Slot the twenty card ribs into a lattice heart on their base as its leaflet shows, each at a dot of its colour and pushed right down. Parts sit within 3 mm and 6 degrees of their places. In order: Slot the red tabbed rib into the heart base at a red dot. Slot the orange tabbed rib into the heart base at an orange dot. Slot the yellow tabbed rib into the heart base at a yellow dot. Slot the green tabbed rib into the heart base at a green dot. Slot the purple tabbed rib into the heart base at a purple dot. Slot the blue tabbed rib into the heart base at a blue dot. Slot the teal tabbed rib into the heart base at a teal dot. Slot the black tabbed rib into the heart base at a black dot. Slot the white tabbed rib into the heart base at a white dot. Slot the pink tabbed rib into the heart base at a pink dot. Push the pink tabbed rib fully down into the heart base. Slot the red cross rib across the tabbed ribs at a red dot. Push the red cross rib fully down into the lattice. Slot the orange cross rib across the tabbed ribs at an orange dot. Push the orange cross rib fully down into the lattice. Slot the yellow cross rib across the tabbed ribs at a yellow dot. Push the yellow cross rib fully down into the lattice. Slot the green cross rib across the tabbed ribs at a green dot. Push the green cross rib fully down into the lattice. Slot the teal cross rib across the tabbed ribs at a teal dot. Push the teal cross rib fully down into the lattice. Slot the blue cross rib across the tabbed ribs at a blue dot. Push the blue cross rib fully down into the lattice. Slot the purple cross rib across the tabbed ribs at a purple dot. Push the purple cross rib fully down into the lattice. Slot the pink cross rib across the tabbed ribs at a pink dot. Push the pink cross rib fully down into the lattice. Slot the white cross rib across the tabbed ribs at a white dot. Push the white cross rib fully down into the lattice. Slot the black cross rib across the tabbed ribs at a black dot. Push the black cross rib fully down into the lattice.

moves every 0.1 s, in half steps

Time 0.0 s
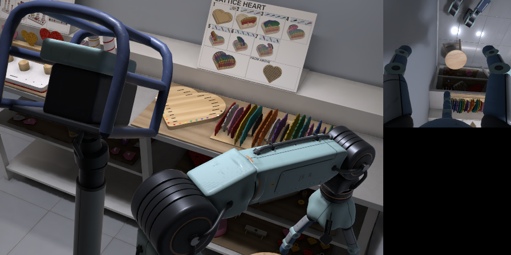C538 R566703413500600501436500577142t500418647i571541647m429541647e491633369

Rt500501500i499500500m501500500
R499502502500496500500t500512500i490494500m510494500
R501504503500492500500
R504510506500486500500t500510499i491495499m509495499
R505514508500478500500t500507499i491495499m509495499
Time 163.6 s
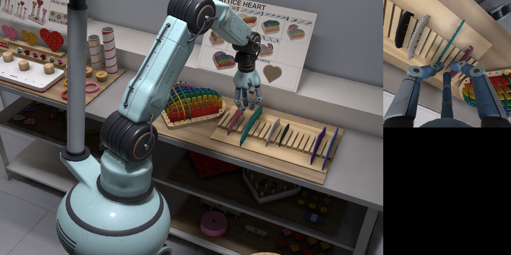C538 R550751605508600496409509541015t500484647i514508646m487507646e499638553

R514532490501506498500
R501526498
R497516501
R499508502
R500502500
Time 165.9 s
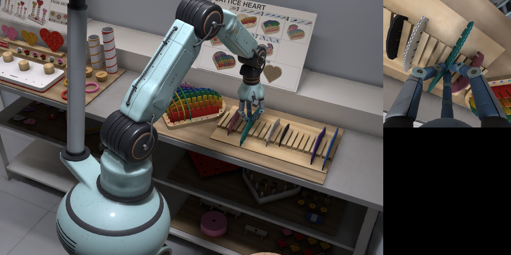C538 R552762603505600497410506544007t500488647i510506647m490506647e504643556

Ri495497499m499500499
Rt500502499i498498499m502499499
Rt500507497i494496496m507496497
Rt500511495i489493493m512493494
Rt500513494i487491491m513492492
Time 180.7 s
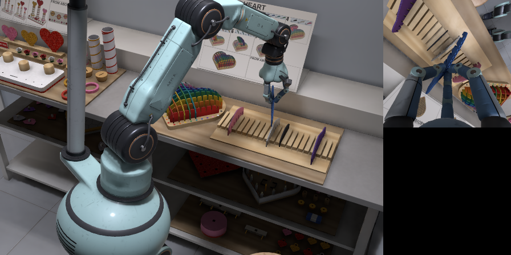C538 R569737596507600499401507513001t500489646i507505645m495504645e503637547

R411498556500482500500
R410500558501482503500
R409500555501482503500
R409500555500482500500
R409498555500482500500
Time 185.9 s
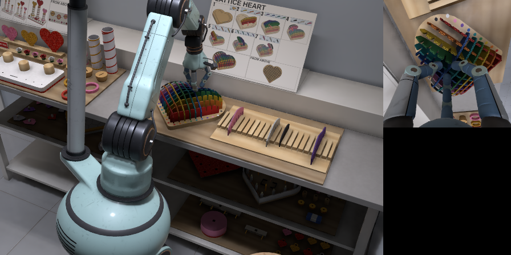C538 R504752640506600501406506467022t500481647i516509646m483510646e482641569

R498520499
R498518499
R500512500
R500508500
hold
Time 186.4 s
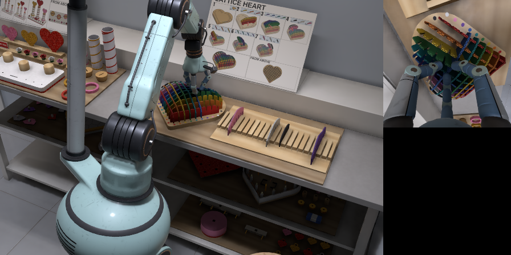C538 R503755640506600502406506467022t500481647i516509646m483510646e483643570

hold
Ri501501501
Ri501501502
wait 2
R503492499t500502499i499500500m502499499
R510480495t500505498i495497498m506497497
R536476479500508500500t500509497i490494495m511494495
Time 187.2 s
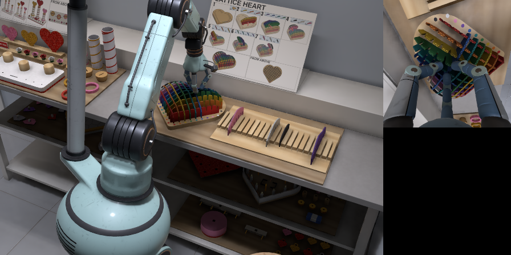C538 R504754640506600502406506467020t500482646i516509646m484509646e483642569

R562480459500514500500t500509496i488493494m512493494
R579490449500518500500t500497501i502501501m497502502
R586496447500518500500t500499501i500500501m499501502
R587500445500518500500t500496502i504503503m496503503
R585500444501520498500t500503499i497498499m503498499
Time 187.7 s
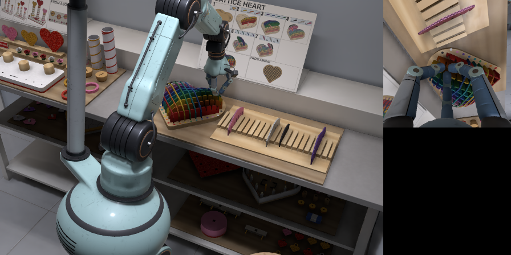C538 R525751627506600501402506482008t500487645i509505644m490506644e490639561

R585500444501520498500t500507497i492495495m508495495
R587500445499518497500t500498502i504502502m497502502
R589500446499518497500t500495503m494504504
R587500445499520497500
R587500445501520498500
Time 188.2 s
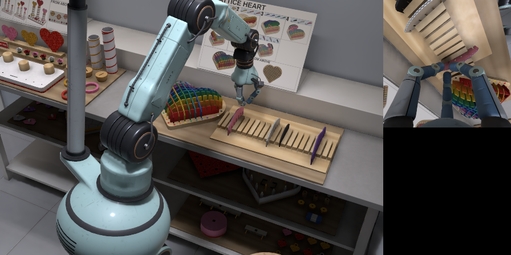C538 R547750613507600500400507499012t500486646i512506645m488507646e499640555

R584500446501520498500
R585500444498520499500
R587500445498518499500
R587500445499518497500
R587500445499520497500
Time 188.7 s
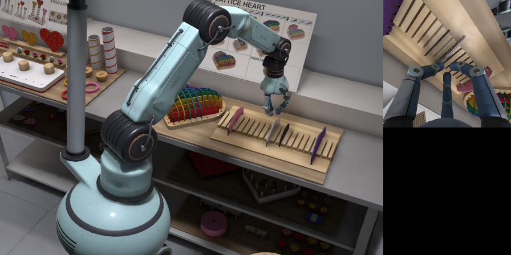C538 R573750596507600499402507519015t500485647i513507646m487508647e510644550

R586500447501520498500
R588500443501520498500
R588502443499518497500
R584502446499518497500
R578502450499518497500
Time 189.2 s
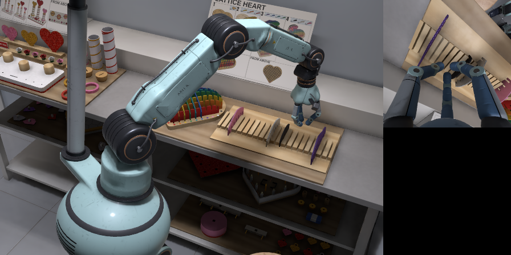C538 R595751583507600497406508534015t500485647i513507646m487508647e522653546

R573506455499516497500
R547520473501510498500
R519530490
R503524497
R500514500498500499500
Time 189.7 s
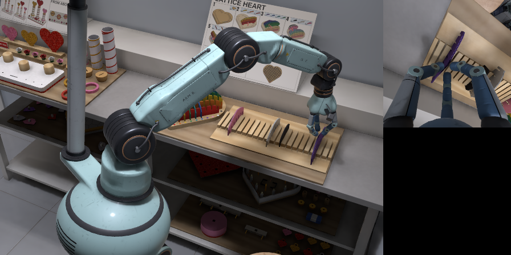C538 R608755575508600497410509543015t500484647i513507646m487508647e529661544

R500506500
hold
hold
hold
R497510501
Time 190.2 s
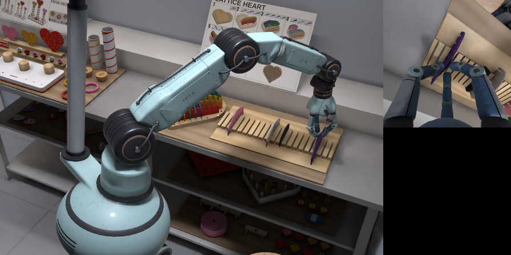C538 R608757575508600496410509543015t500484647i513507646m487508647e529662544

R496522500500502500500
R498526499
R501522498
R501518498
R503512499
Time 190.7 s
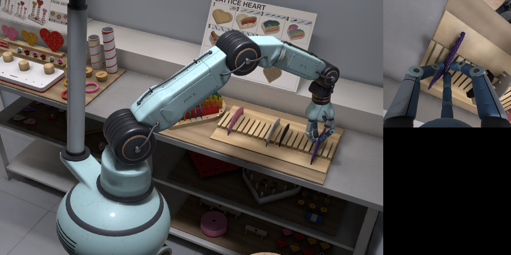C538 R607762574508600496411509544015t500484647i513507646m487508647e530664544

hold
hold
hold
Rt500505500i496498501m505497500
hold
Rt500505500i496498500m505497500
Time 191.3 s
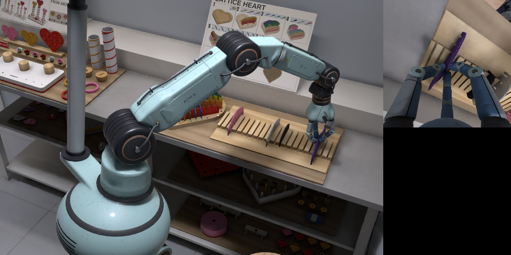C538 R608763574508600496411509544009t500488647i511506647m489506647e531664544

Rt500500499i494497500m505497500
Rt500500499i499499499m506496499
Rt500503499i497498498m503497498
Rt500508497i493496495m507495495
Rt500512495i488493493m511493492
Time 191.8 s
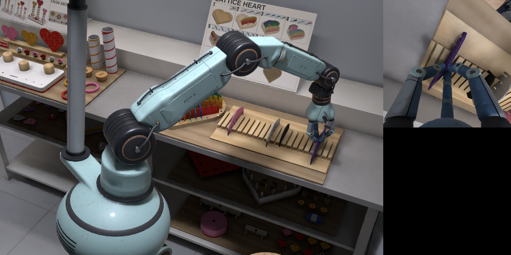C538 R608763574508600496411509544003t500488647i508505646m494505647e531664544

R500492500t500512494i487492492m513491491
R500480500t500512494i490492493
R500458500i489492492
R498434499
R492416505500498500500
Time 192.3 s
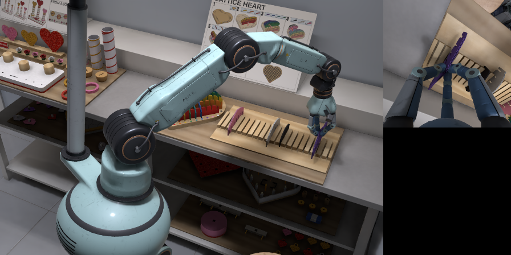C538 R608756574508600496411509544001t500489647i506504645m494504646e528660544

R481408512500496500500
R460424526499492502500
R434456544499486502500i489493493m512492492
R415482556499480502500
R412494557499480502500
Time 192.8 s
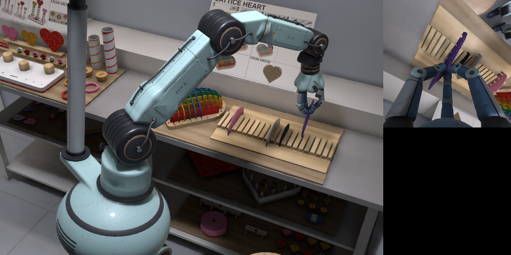C538 R596738582509600497407509536001t500489647i506504645m494504646e517647545

R412498557500480500500
R410500558502480501500
R410500558501480503500
R412500557499480502500
R412500557499480502500
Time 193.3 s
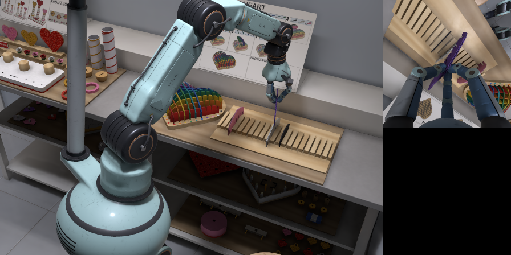C538 R572738597509600498402509518001t500489647i506504645m494504646e504639548

R410498558499480502500
R410498558499480502500
R412498557502480501500
R412500557501480503500
R412498557501480503500
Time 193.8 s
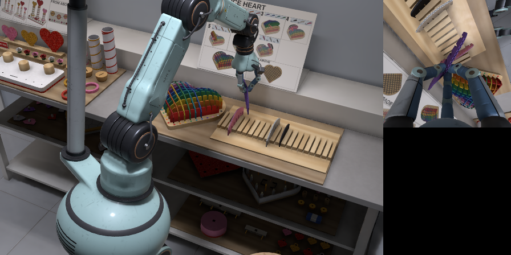C538 R545737615509600500400509497001t500489647i506504645m494504646e494635552

R412498557499480502500
R410500558500480500500
R410500558502480501500
R413500555501480503500
R418500555499480502500
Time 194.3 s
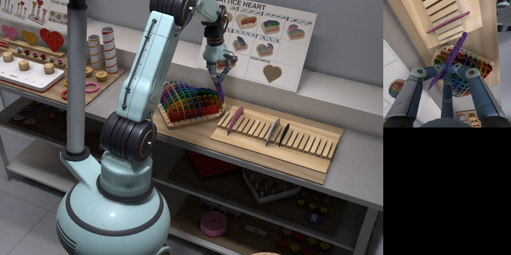C538 R520737630508600501403509478001t500489647i506504645m494504646e485634558

R421500551499482502500
R438504541502486501500
R466514522502492501500
R486516510
R497514503
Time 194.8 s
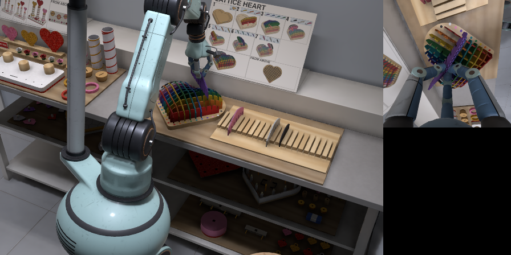C538 R506739639508600502406508468001t500489647i506504645m494504646e481636563

R500508500
R500504500
hold
hold
hold
R500502500499498502500
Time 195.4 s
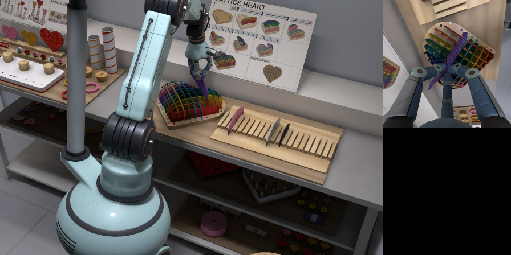C538 R506740639508600503406508468001t500489647i506504645m494504646e481637564

R501506498500496504500
R503512499
R502516501
R500522500
R500528500
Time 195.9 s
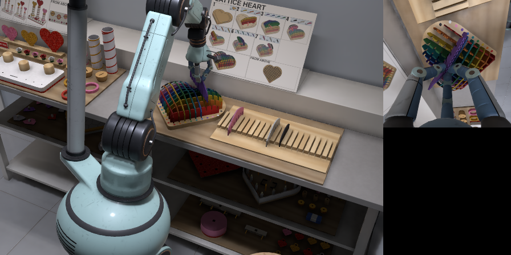C538 R506744639506600503406506466001t500489647i506504645m494504646e482638565

R500532500
R500536500
R500534500
R500530500
R500520500
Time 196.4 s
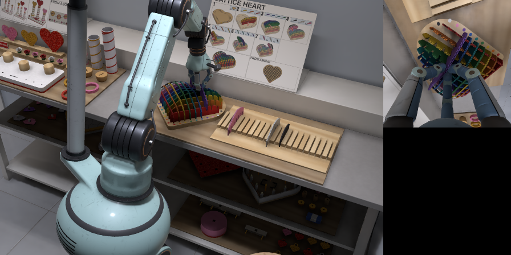C538 R506753639506600503406506466001t500489647i506504645m494504646e484642568

R500512500
hold
hold
hold
Rt500506497i494496496m506496496
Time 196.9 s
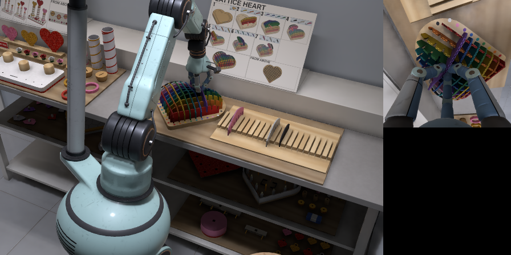C538 R506754639506600503406506466001t500489647i506504645m494504646e484642569

Rt500499500i499500500m501500500
Rt500498500i502501500m498501500
Rt500496500i504502500m496502500
Rt500492500i508504500m491505500
hold
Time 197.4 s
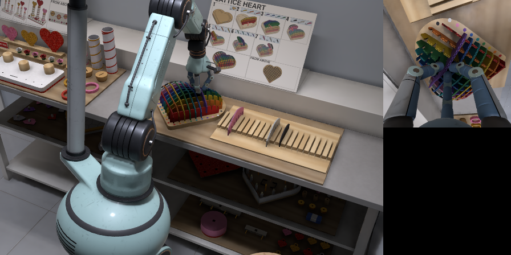C538 R506755639506600503406506466014t500482647i511508646m489508646e484642569

Rt500497500i506503501m494503501
hold
Rm498500500
R497496501499498502500
R497488501i501500500
R498478499
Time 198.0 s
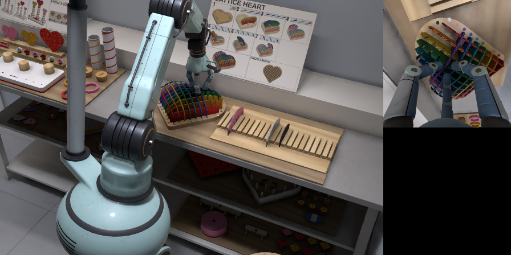C538 R506754639505600503406506465022t500481647i516510646m484509647e484642568

R506476502
R519486505
R521502506
R511516504
R502522501
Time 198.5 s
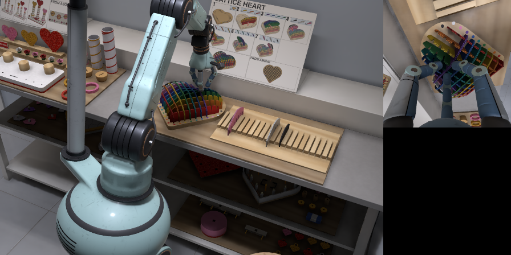C538 R509752640505600502406505465022t500481647i516510646m484509646e485642568

R500524500
R500522500
R500516500
R500508500
hold
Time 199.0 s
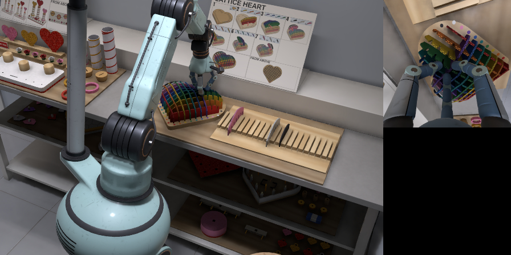C538 R509756640505600503406506465022t500481647i516509646m484509646e485644570

hold
Ri500500501
Rm499501501
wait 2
R503494499498502499500t500503499i499499500m501500500
R506480496498506499500t500506498i494497498m506497498
R522476482501516498500t500510496i489494495m511494495
R535482468501526498500t500510495i487493493m513493493
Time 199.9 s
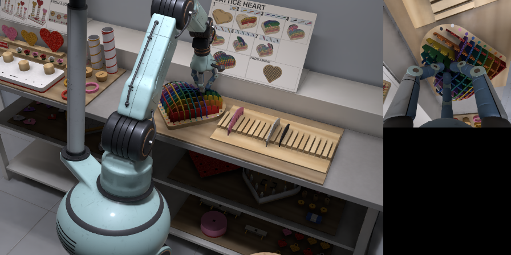C538 R511752638506600502404506471010t500487645i511506644m489506644e486642568

R542490462500532500500t500498501i502501501m498501501
R546496462500536500500t500499501i500500501m499500501
R547500460500536500500t500496503i503502503m496502503
R548500458500536500500t500502499i496498499m503498499
R548500458500536500500t500496502i505503503m496503503
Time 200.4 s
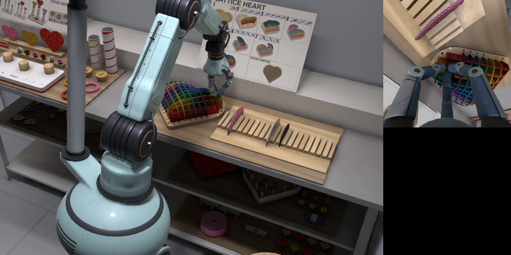C538 R524751628506600500400506504006t500487645i509505644m490505644e490640562

R548500458497536501500i505503502
R547500460497536501500t500497502
R547502460500536500500
R543504460501534498500
R538508467500528500500
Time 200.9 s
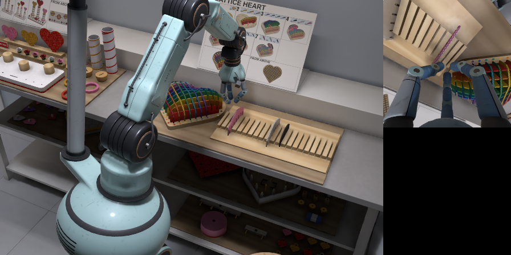C538 R536751617504600499406505534015t500484647i513508646m487508647e495639558

R525520479500518500500
R509530493
R501526498
R500516500498500499500
R500506500
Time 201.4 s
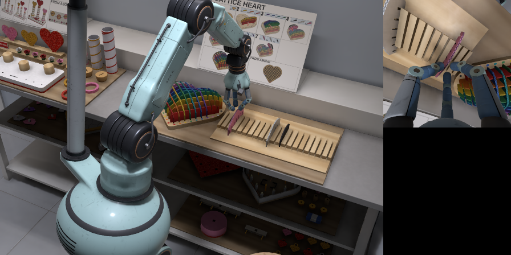C538 R540757614504600498410505544015t500484647i514508646m487508647e498641559

hold
hold
R499510497
R499520497
R499522497
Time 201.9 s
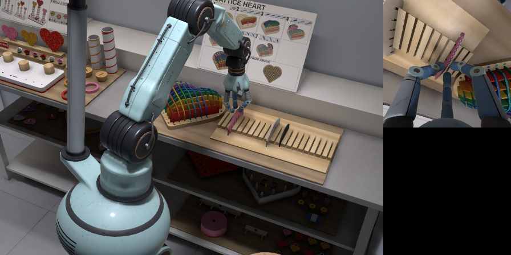C538 R540759613505600497410505544015t500484647i514508646m487508647e498642559

R498520499
R500514500
R502508501
R500504500
R500502500
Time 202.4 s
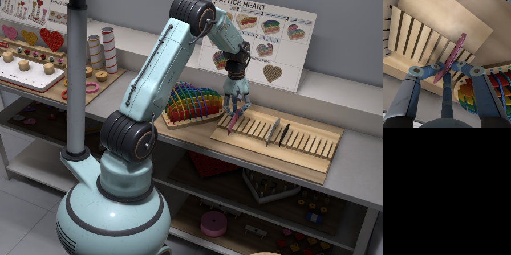C538 R540763613505600497410505544015t500484647i514508646m487508647e499644561

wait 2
Rt500506500i496498500m504497500
hold
Rt500506500i496498500m505497500
Rt500501500i496497500m501499500
Rt500500499i495497500
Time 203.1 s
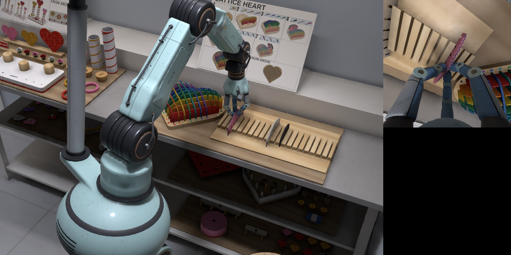C538 R540763613505600497410505544007t500489648i510507647m490506648e499644561

Ri495496500
Ri494496499
Rt500507497i495496496m507496496
Rt500511495i490494492m512493493
Rt500514493i488492490m515492491
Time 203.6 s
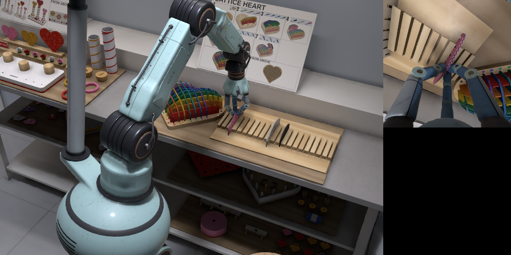C538 R540763613505600497410505544002t500489647i506505646m493505646e499644561

R500492500m512492492
R500480500t500512494
R500456500
R500430500
R494414504500496500500
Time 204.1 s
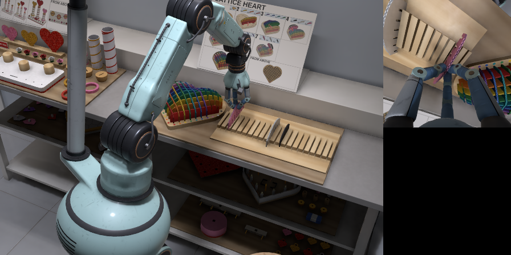C538 R540753613505600498410505544001t500490647i505505646m493505645e497639557

R486410514500490500500
R475430527500480500500
R462464539498470499500
R456490543498464499500
R455500545500462500500
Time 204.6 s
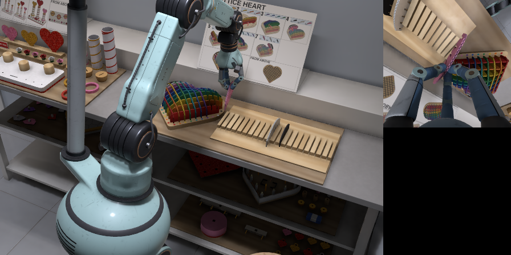C538 R532739621506600498403506523001t500490647i505505646m493505645e490635556

R453500544500462500500
R453500544501462498500
R453500544501462498500
R453500546500462500500
R456500543502466501500
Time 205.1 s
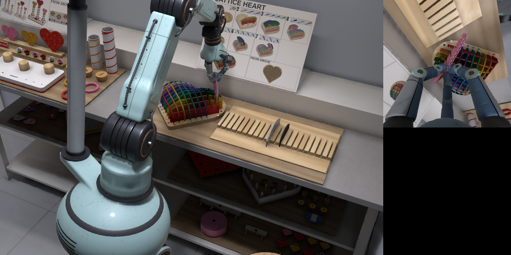C538 R520739632508600500401508491001t500490647i505505646m493505645e486637561

R459500540502468501500
R467506530500474500500
R480514520500484500500
R492518510502492501500
R499516502
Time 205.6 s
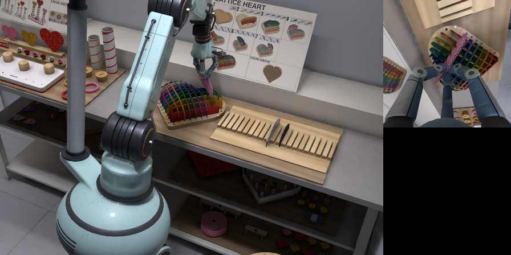C538 R511741641507600503406508467001t500490647i505505646m493505645e484639565

R500508500
hold
R500500500
Ri490491493
hold
hold
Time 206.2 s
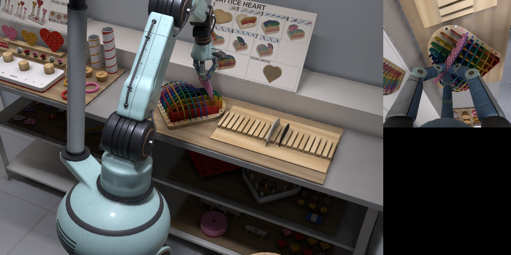C538 R511742641507600503406508467001t500490647i505505646m493505645e484639565

R503506499
R503512499498498499500i489492492
R502518501
R500522500
R500532500
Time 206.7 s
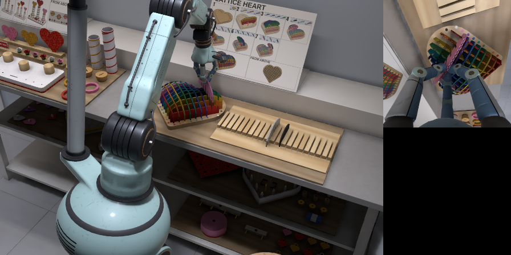C538 R512746641507600502406508466001t500490647i505505646m493505645e485641567

R500538500
R500538500
R500532500
R501524498
R500512500
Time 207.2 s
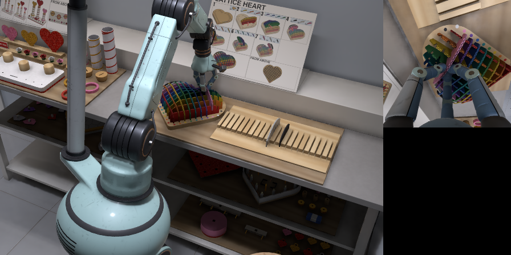C538 R512755641507600502406508466001t500490647i505505646m493505645e486644570

R500504500
hold
hold
Rt500506497i494496496m506496497
Rt500499500i499500500m501500500
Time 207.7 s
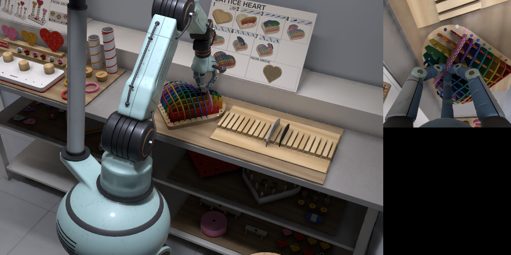C538 R512755641507600502406508466002t500489647i506505646m494505645e486644570

Rt500498500i502501500m498501500
Rt500496500i503502500m496502500
Rt500493500i508504500m491505501
Rt500493499i508504500m489506501
Rt500496499m488506502
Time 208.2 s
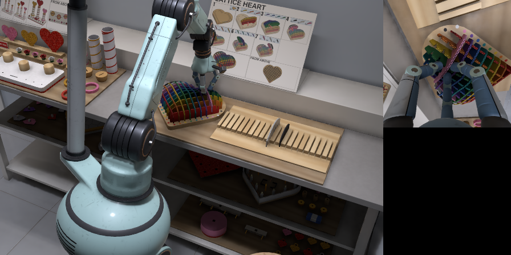C538 R512755641507600502406508466019t500481646i513509646m485509645e486644570

Rt500499500i504501501m494503502
Rm500500501
R498500499499500502500
R498492499
R500478500m501499500
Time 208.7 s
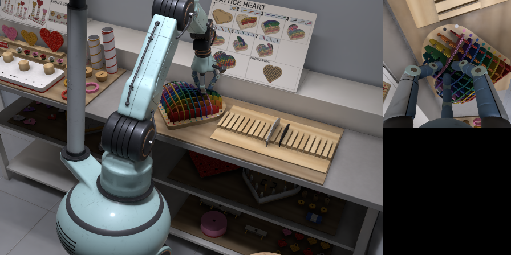C538 R512754641507600502406507466023t500480647i516510647m483510647e486644570

R506474502
R517486506
R521502508
R511514504
R502520501
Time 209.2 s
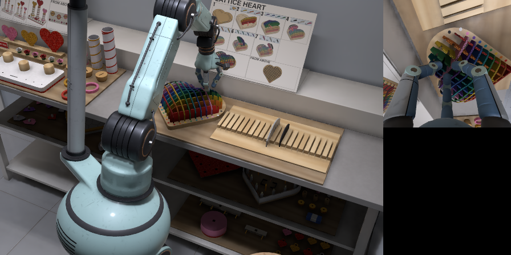C538 R515753642506600502406507466022t500480647i516510647m483510647e487645570

R500522500
R500518500
R500512500
R500510500
hold
hold
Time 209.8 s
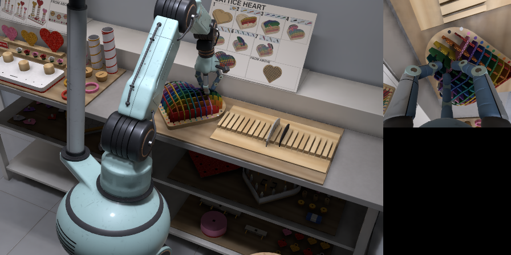C538 R515756642506600502406507466022t500480647i516509646m484508646e487646571

Ri500501500m499502501
hold
Rm499502502
R501508498
R501500498t500502499i498500499m500501500
R501486496t500506498i494497497m505498498
R518474485498508499500t500509496i489494495m510494495
R545472466498518499500t500510496i488493494m512493494
